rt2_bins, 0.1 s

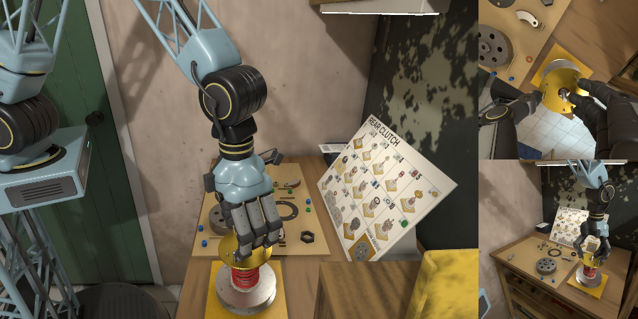R 486 -414 178, 1 0 -100, 16 -99 1, 48, tips 0 -42 175, 30 44 178, 0 30 176, -30 43 178. Camera 329 -831 570, 31 83 -46, 93 -37 -4

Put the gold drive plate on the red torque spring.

0 128 128 127 128 128 128 198 128 128 128 128 128 128 128 128 128 128 128 128
